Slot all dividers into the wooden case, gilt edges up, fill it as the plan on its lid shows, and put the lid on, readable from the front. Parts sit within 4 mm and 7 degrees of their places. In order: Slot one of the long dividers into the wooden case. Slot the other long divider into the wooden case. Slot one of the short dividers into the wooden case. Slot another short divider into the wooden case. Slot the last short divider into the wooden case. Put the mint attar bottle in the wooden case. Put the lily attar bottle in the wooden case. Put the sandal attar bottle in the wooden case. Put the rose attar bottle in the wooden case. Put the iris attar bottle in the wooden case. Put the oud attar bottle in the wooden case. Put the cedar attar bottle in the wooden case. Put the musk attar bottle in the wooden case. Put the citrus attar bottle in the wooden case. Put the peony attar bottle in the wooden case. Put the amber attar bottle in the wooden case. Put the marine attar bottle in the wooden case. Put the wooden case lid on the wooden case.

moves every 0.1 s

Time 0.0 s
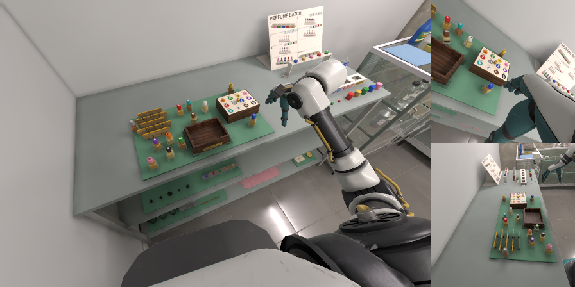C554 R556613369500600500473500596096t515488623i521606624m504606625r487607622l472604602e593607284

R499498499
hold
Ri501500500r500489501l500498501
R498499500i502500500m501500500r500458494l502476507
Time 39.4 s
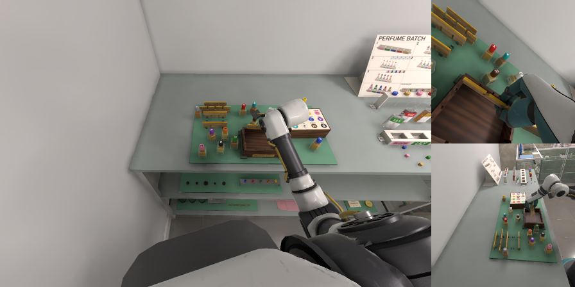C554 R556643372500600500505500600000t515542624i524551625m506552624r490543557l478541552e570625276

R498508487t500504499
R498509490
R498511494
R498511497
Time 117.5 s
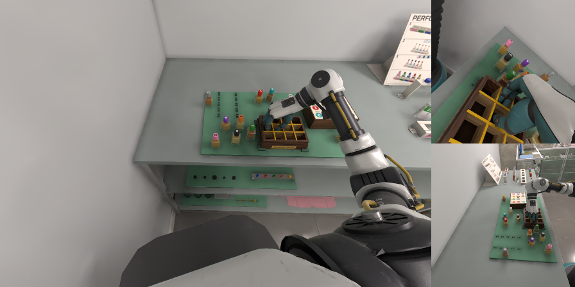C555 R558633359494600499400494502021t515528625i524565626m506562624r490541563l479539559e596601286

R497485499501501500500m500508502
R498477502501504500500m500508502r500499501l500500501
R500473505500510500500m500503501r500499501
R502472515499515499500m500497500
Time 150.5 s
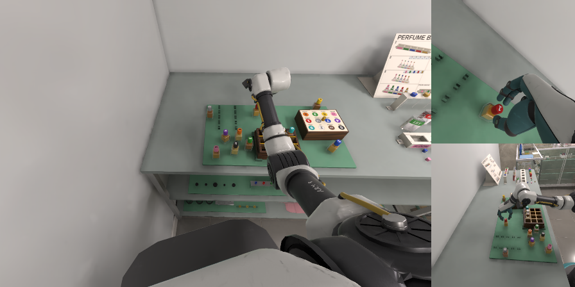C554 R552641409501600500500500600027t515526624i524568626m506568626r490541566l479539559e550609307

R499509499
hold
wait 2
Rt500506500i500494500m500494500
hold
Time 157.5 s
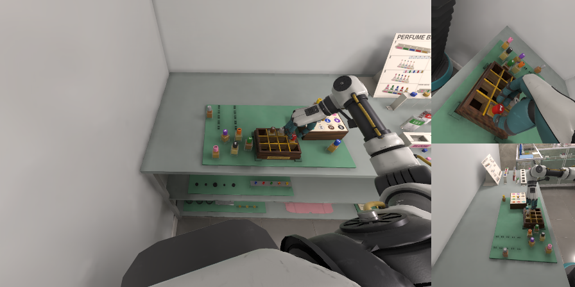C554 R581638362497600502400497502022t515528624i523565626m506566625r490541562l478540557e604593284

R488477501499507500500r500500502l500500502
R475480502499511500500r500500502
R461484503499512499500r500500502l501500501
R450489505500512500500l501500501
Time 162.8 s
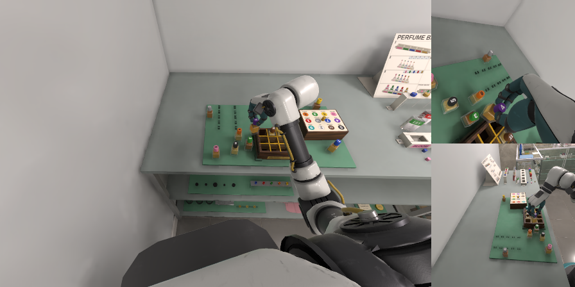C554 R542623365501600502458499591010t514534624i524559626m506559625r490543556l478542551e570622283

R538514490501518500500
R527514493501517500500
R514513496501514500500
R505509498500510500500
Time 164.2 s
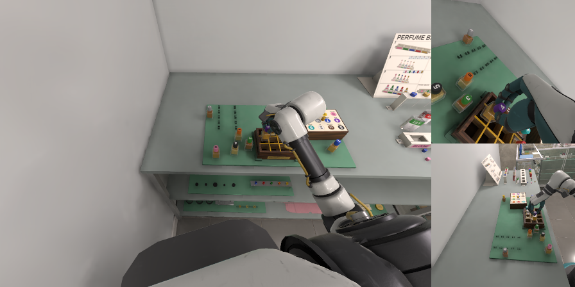C554 R552629363501600502481498598010t514534624i524559626m506559625r490543556l478542551e583620273

hold
R499501498501504501500
R499503498502507501500
R499507498501506501500t503512497i498491497
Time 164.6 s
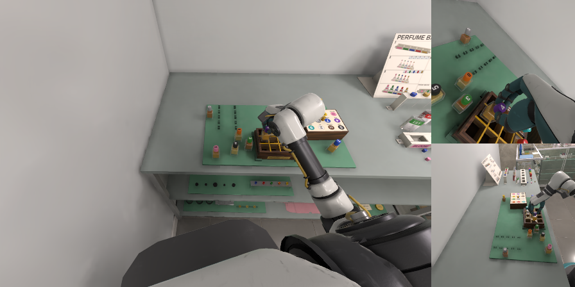C554 R552630362500600503486497599010t514534624i524559626m506559625r490543556l478542551e581621271

R498510499
R499516499
R499520499
R499520500
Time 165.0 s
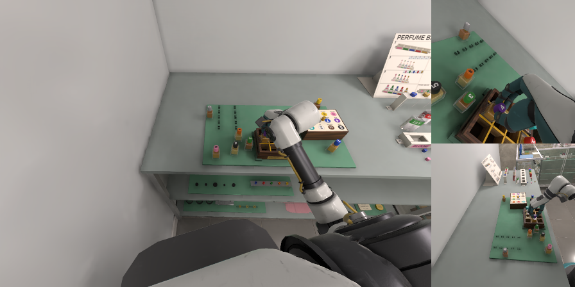C554 R552636362499600503488497599010t515533625i524559626m506558625r490543556l478542551e579624268

R499516500
R499509499
hold
hold
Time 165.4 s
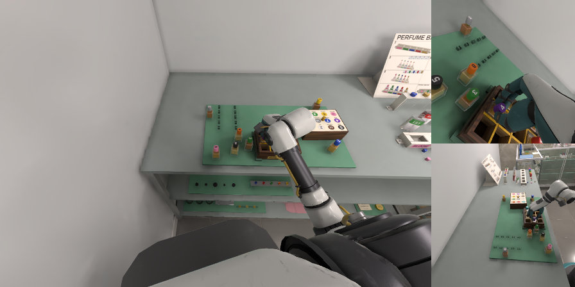C554 R552641362500600504488496599010t515533625i524559626m506558625r490543556l478542551e577625266

R499499500
hold
Rt501506498i499496498m500498499
Rt500499500i500499500m500499500
Rt500498500i500502500m500502500
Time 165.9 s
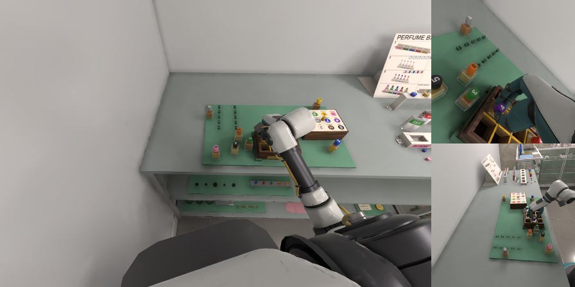C554 R552641362500600503488496599012t515532625i524560626m506559625r490543556l478542551e577625266

Rt500496500i500504500m500504500
Rt500495500i500506500m500506500r500499502l500499501
Rt500497500i499505500m500506500r500497503l500499503
Ri499502500m500503500r500499505l500499503
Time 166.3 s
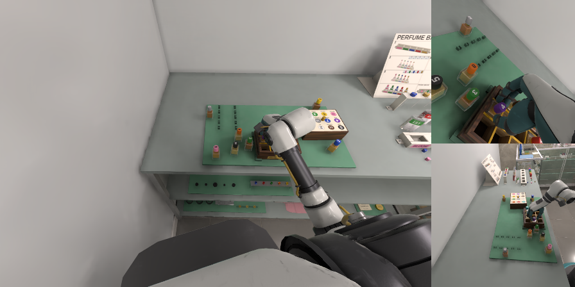C554 R552641362500600503488497599022t514528625i524565626m506565625r490542558l478541552e577625266

Rr500499504l501499506
R499494499
R499487500r500500502l501499504
R498480500500496500500r500500502l500500502
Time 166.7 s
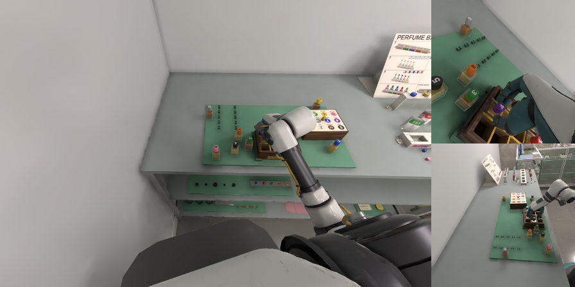C554 R552640362499600503488497599023t515528625i524566626m506566625r490541562l479540558e578624267

R497478500500490500500l500500501
R494479498500484499500r500500502l500500501
R490480497499482499500r500500502
R483481495499481499500
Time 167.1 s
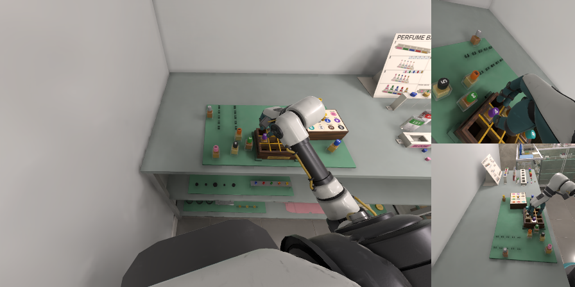C554 R550632362500600503470497595023t515528625i524566626m506566625r490541565l479539560e585619271

R477485494499481500500r500500502
R472491493499481500500
R468496492499481500500
R466501491499481500500
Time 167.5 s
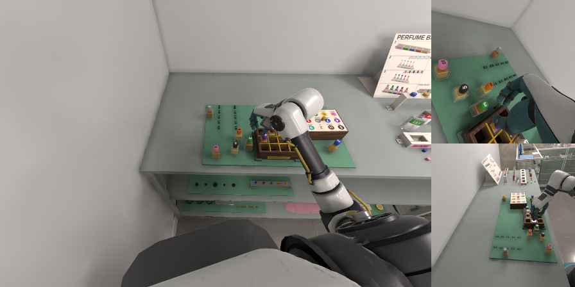C554 R541628359500600502447498585023t515528625i524566626m506566625r490541566l479539560e580620275

R466506491499481500500
R468508492500481500500
R471510492500481500500
R475510493499481500500
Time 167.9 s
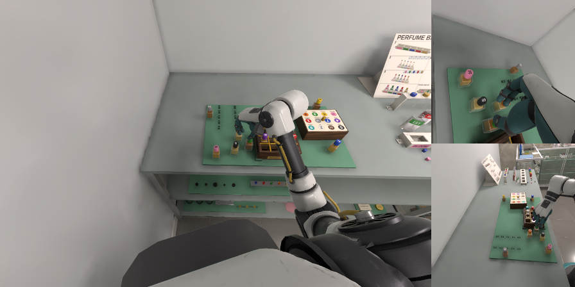C554 R528631356500600501427499568023t515528625i524566626m506566625r490541566l479539560e566626277

R480510494499481499500
R485509495499482500500
R489508497499484500500
R494505498499489500500
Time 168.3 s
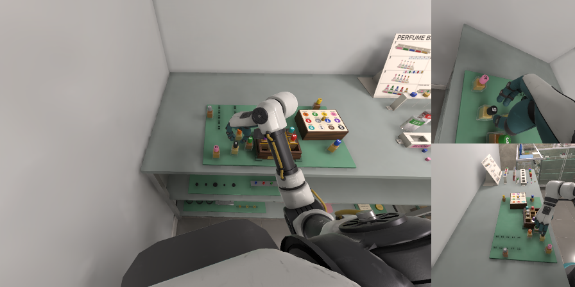C554 R522635355500600500412500548023t515528625i524566626m506566625r490541566l479539560e561627279

hold
R499499499
hold
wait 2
R500505499501499500500t500498500i500502500m500502501
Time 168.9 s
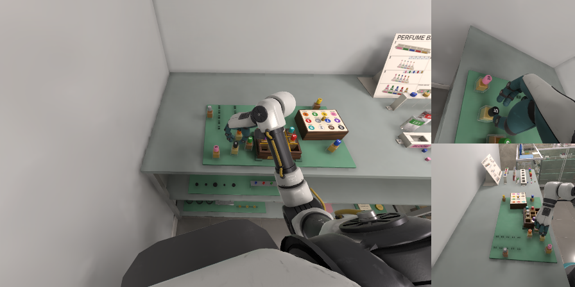C554 R522636354500600499410500544023t515528625i524566626m506566625r490541566l479539560e560626280

R500511498
R500516498m500502500
R499516499
R499510499
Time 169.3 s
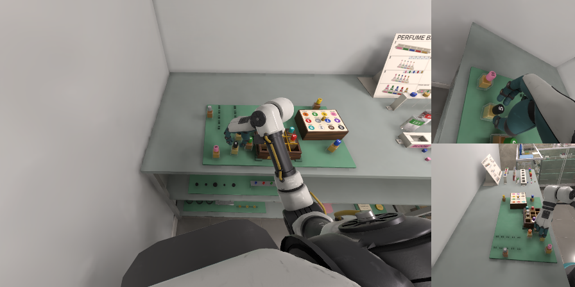C554 R522642354500600500410500543027t514526625i524568626m506568625r490541566l479539560e560628277

hold
hold
hold
R500499499
Rt501507500i500494500m500495500
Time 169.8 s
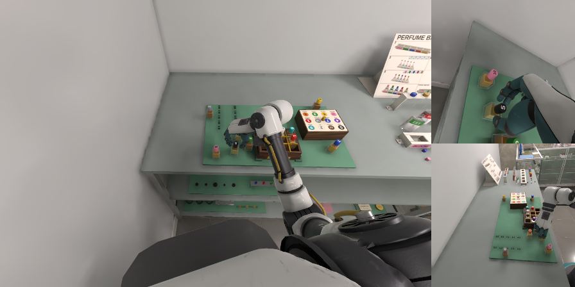C554 R522643354500600500410500543027t514526625i524567626m506568625r490541566l479539560e560628276

hold
Ri500494500m500495500
Rt500505500i500494500m500495500
Rt500505500i500494500m500495500
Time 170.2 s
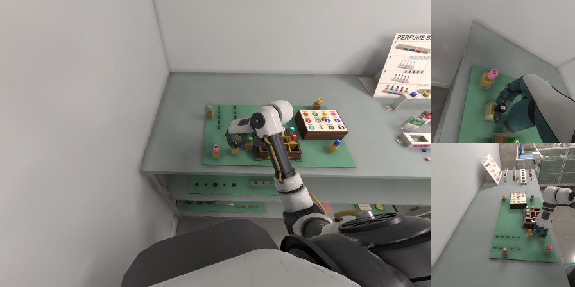C554 R522643354500600500410500543013t515533625i524560626m506561626r490541566l479539560e560628276

Rt500500499i500499500m500495500
Rt500505498i499497498m500499499r500500499
Rt501510497i499495498m500498498r500500497l500500498
R499499500t501511497l501500497
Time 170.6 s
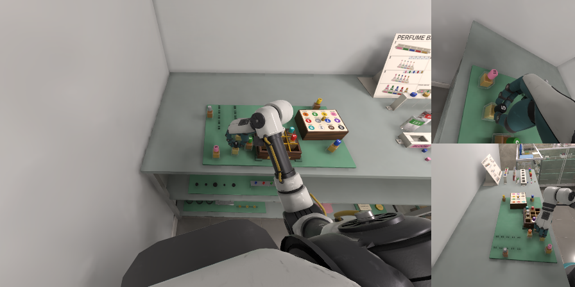C554 R522643354500600500410500543012t515533624i524559626m506561625r490541564l479539559e560628276

R499498500r500500497
R498496500r499500497l501500497
R499489499i499494498m500496499
R499479499r500500497l500500498
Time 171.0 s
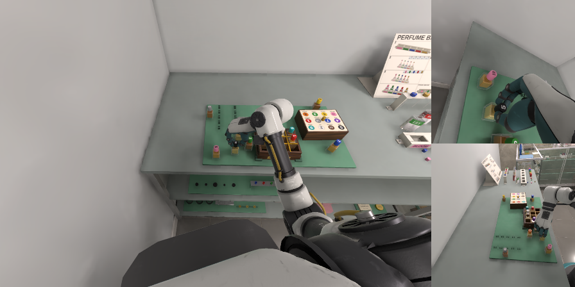C554 R522641354500600500410500543011t515534624i524560626m506561625r490540561l479540555e560628277

R501467500500499500500m500496498l500500498
R504460502500498500500r500501497l500500498
R513456508500497500500t501510497m500496498l500501498
R524456515501497501500t501511497i498493498m500495498r500501498l500501498
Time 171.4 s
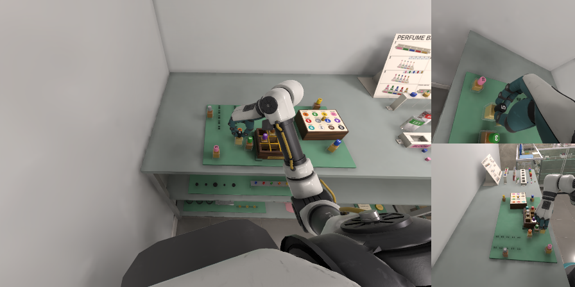C554 R526626356500600500409500541011t515534624i524559626m506561625r490541558l479540553e566623284

R535462521501497501500t501512497r500501498
R542472525500497501500l500501499
R546485527500497501500r499501499l500501499
R546497527500498501500
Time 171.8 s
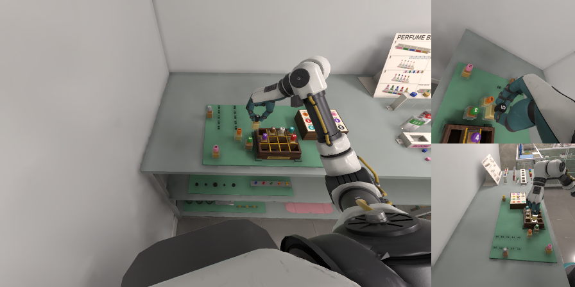C554 R542617366499600501407499537011t515534625i524560626m506561625r490542556l478541551e585608292

R538513521501498501500
R527525515501497500500
R515530508
R505526503501498500500
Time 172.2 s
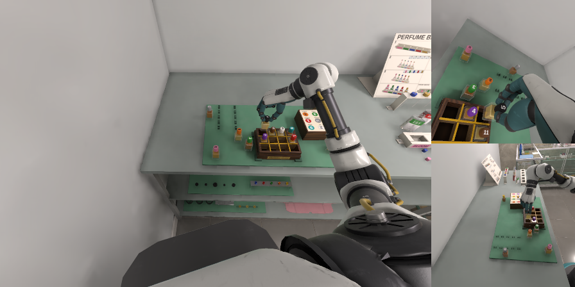C554 R552627372498600501406498534011t515534625i524560626m506561625r490542556l478542551e589604292

R500516499
hold
hold
hold
hold
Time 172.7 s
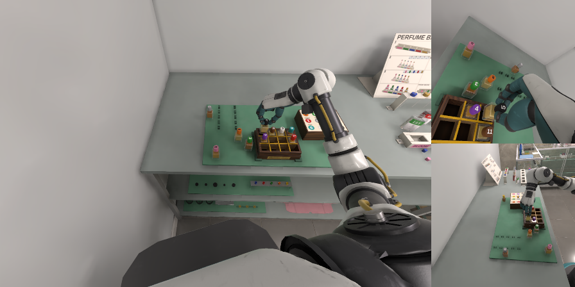C554 R552630372498600502406497533011t515534625i524560626m506561625r490542556l478542551e589606291

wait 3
R500498498498499500500
R500500498497498500500
R499504498497499500500
R499509499
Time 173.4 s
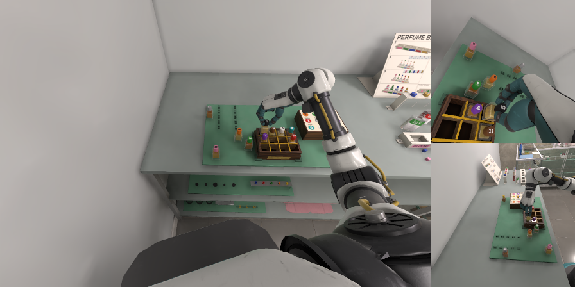C554 R553631372498600499405498532011t515534625i524560626m506561625r490542556l478542551e587606292

R499515499
R499520499
R499520498
R500516499
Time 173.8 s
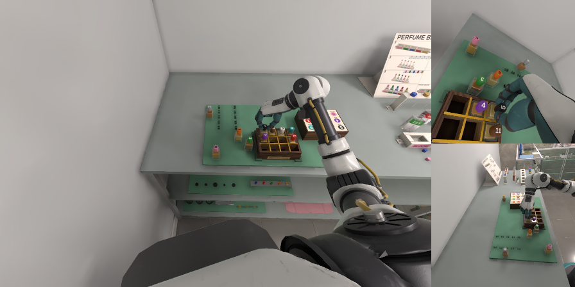C554 R553638371498600498405498532011t515534625i524560626m506561625r490542556l478542551e585608291

R500508499t502512496r500501499
R499502499
hold
hold
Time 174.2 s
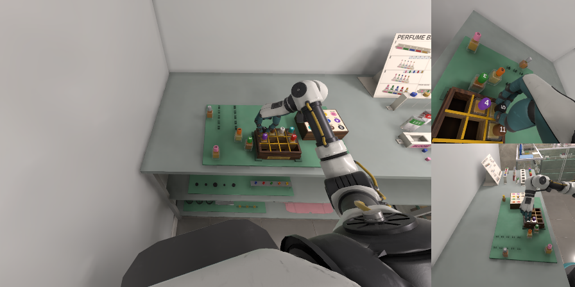C554 R553641372498600498405498532011t515534624i524560626m506561625r490543556l478542551e585609290

hold
Rt501506498i500496498m500498499
Rt500500501i500499500m500499500
Rt500498500i500502500m500502500
Rt500496500i499504500m500504500
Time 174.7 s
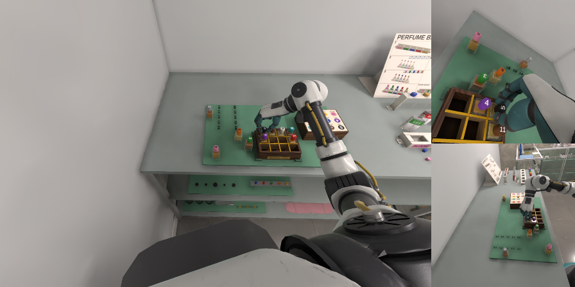C554 R553641371498600498405498532014t515532625i524561626m506562625r490543556l478542551e585609290

Rt500496499i500505500m500505500
Ri500504500m500503500
Ri500503500m500501500r500499502l500499501
Rm500499500
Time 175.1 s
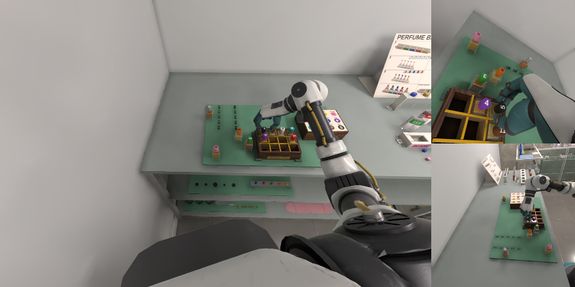C554 R553641372498600498405498532022t515529624i524566626m506566625r490543556l478541551e585609290

R499493499l500500501
R499485499r500500501l501500501
R499477499501500499500
R499473499501500498500r500500502l500500502
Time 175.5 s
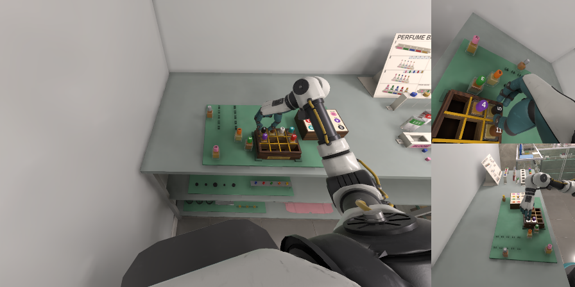C554 R553637371498600499405499532022t515529624i524567626m506565625r490542558l478541553e586608291

R499477499501500498500i500499499l500500502
R499486499r500497504l501497503
Ri500499500r500498504l501498504
R499498499r500498504
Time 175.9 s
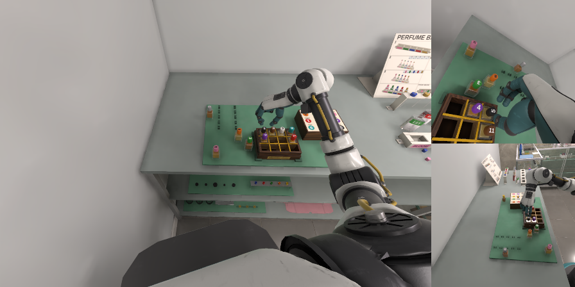C554 R553631372500600499405500532022t515528624i523566625m506565625r490540562l479538556e587606292

Rr500500502
R499498499r500500502l500500502
R499493499e500494500
R499485499r500500502e500486500
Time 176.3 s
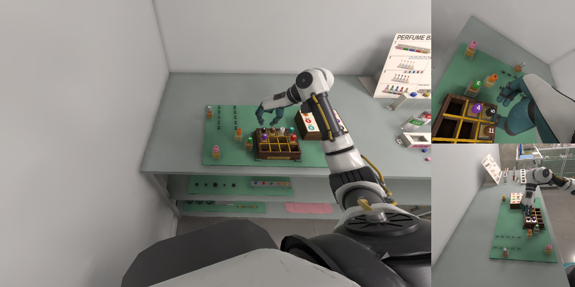C554 R553631372500600499405500532022t515528624i523565626m506565625r490540565l478539559e587607292

R499478499e500479500
R499480499e499479499
R499488498e499486499
hold
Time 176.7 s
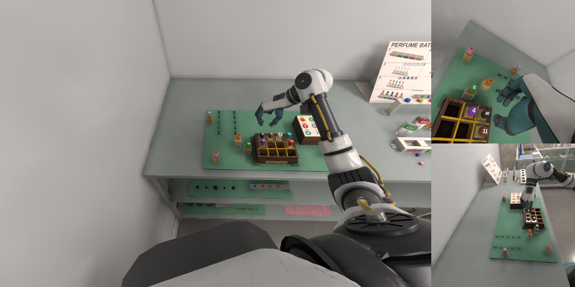C553 R552631372500600499405500532022t515528624i523565626m506565625r490540566l478539559e586607293

hold
hold
hold
hold
R495497496501495500500t500497500i500503500m500503500
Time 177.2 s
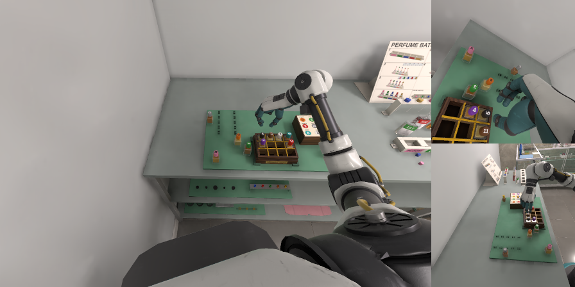C553 R552632372500600499405500532022t515528624i523565626m506565625r490540566l478539559e586607292

R489498492501490500500
R479505486500485499500i500502500
R472514481500483499500
R468523478500482500500
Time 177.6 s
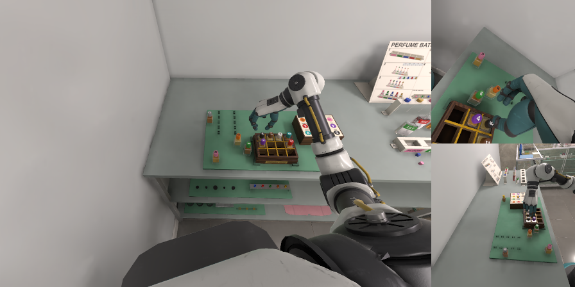C553 R546634368500600500401500515027t515526624i523568626m506568625r490540566l478539559e581610293

R471525478500483500500
R479522484500484500500
R487517489500486500500
R494508495500492500500
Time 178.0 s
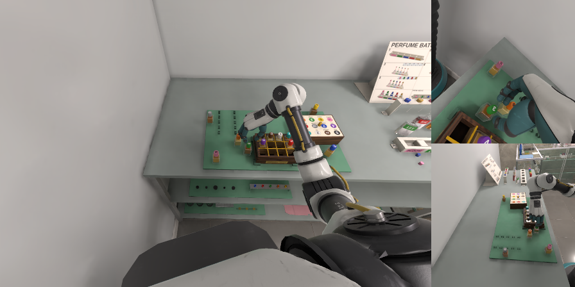C553 R537643362500600500400500493027t515526624i523568626m506568625r490540566l478539559e572616291

R498502498
hold
hold
hold
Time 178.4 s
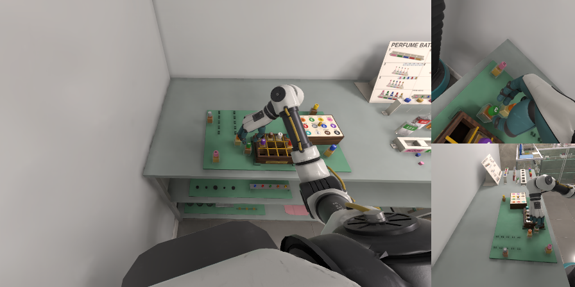C553 R537644361500600500400500491027t515526624i523568626m506568625r490540566l478539559e571617292

R499500499500505500500
R499503499500511500500
R499506498500514500500
R500507498500513500500
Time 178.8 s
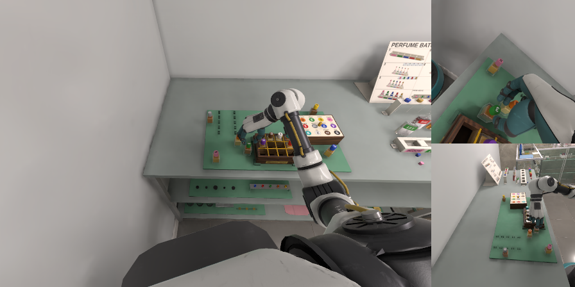C553 R537646361500600500400500505027t515526624i523568626m506568625r490540566l478539559e573618289

R500511499500509500500
R499513499
R499509499
R498503499
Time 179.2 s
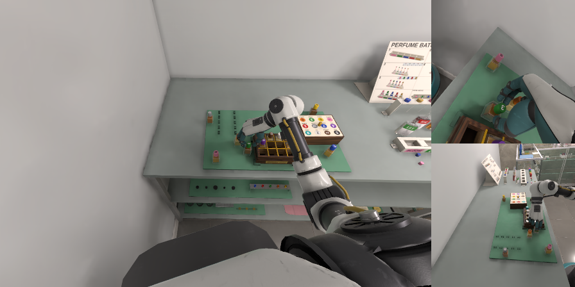C553 R537651361500600500401500510027t515526624i523568626m506568625r490540566l478539559e573619286

hold
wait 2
Rt500505500i500494500m500495500
hold
Ri500494500m500495500
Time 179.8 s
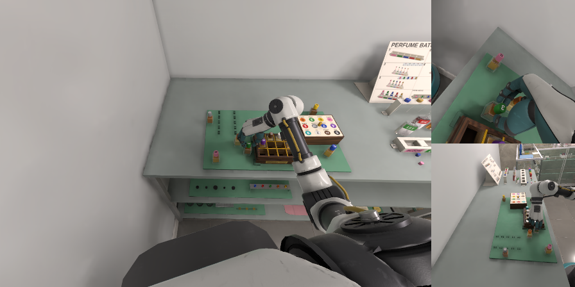C553 R537651361500600500401500510020t515529624i524563626m506564625r490540566l478539559e573619286

Rt500504500i500494500m500495500
Ri500494500m500495500
Rt500501500i500498499m500495500
Rt500502500i500497499m500499500
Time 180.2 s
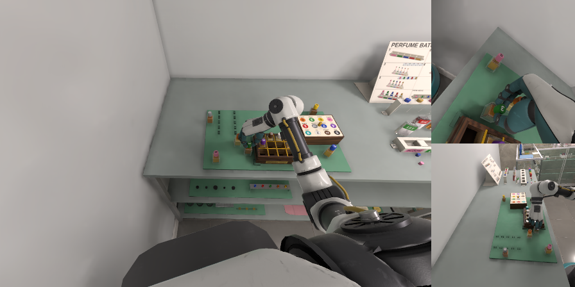C553 R537651361500600500401500510014t515530625i524559626m506559626r490540566l478539559e573619286

Rt501507498i499496498m500498498r500501499l501501499
Rt501510497i499495499m500498498r500500497l501501497
hold
Ri499494499m500496499r500500497l501500497
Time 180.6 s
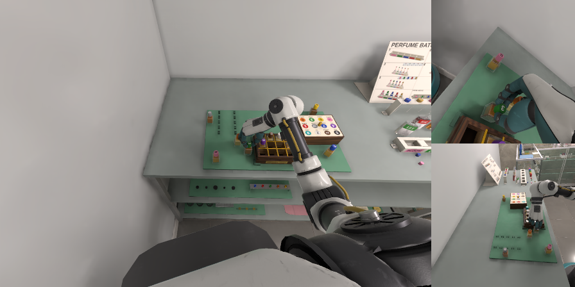C553 R537651361500600500401500510012t515532624i524559626m506560625r490540564l479540557e573619286

R499497499i499494498r500500497
R499492499r500500497l500500498
R500485499t501509498r500500497l500500498
R500475499r500500497l500500498
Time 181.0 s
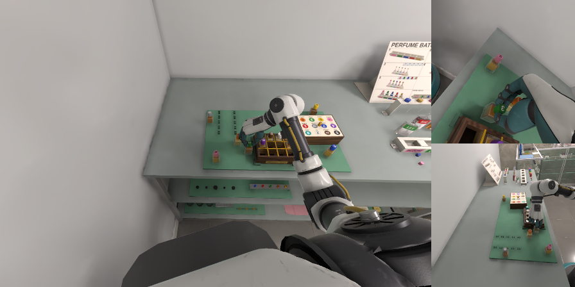C553 R537649361500600500401500510012t515532624i524558626m507559625r490540560l479540554e573619286

R500467499r500501497l500501498
R507460498t502511497i499494498m499495498l500501498
R518457495t502512497
R532460492500499501500r500501499l500501499
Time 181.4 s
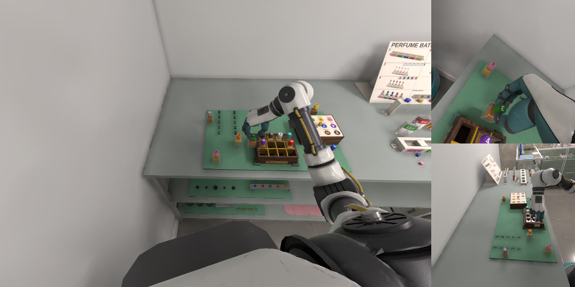C553 R540635361500600500401500510011t515532624i524558626m506559625r490541557l478541552e581613289

R542467489
R548480487r500501499l500501499
R551492487
R547504488
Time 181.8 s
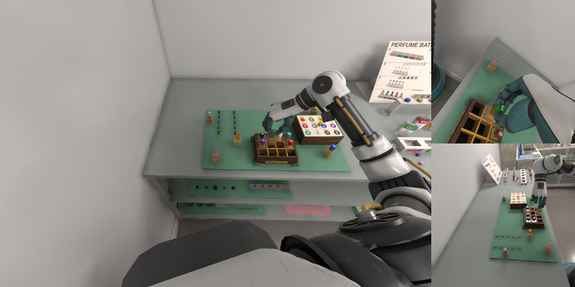C553 R555626357499600500400499509011t515533624i524558626m506559625r490542557l478542551e605593283

R540516491500500501500i498493498r499502499
R528524493
R515525496
R506518498500499500500
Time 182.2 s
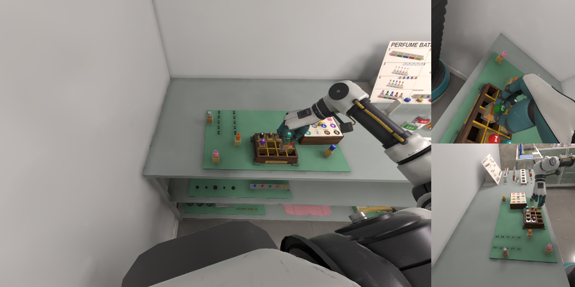C553 R570635353498600500400498509011t515532624i524558626m506559625r490543556l478542551e613583277

R501508499
R499501500
hold
hold
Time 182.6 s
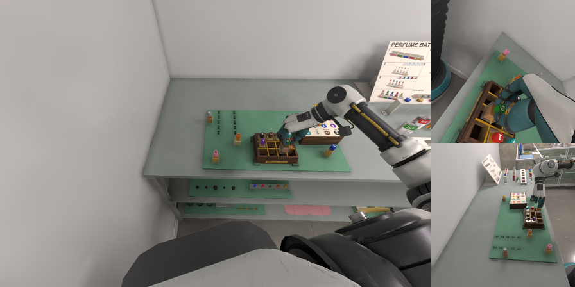C553 R570637353498600500400498508011t515532624i524558626m506559625r490543556l478542551e612586277

R498500499499500500500
R497502499
R497507499499500500500
R498510500
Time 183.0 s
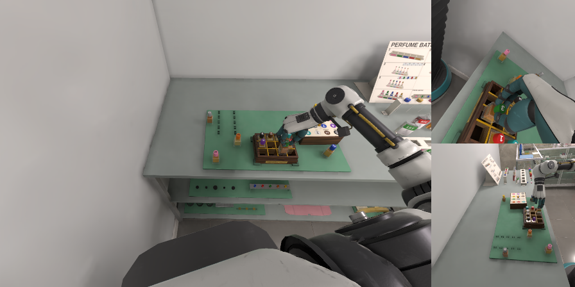C553 R570639353498600499400498508011t515532624i524558626m506559625r490543556l478542551e611588277

R499516500
R499519500
R499520499
R499516499
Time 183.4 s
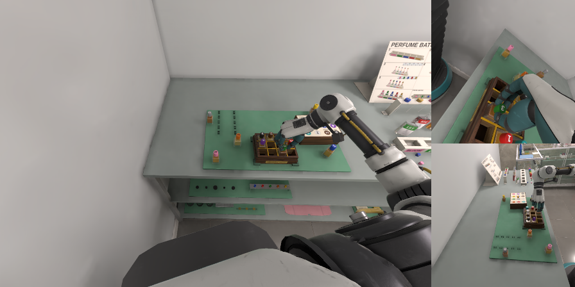C553 R570646353498600499400498508011t515532624i524558626m506559625r490543556l478542551e607594277

R499509499
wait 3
Rt501506499i499497499m500497499
Rt500499500i500499500m500499500
Rt500498500i500502500m500502500
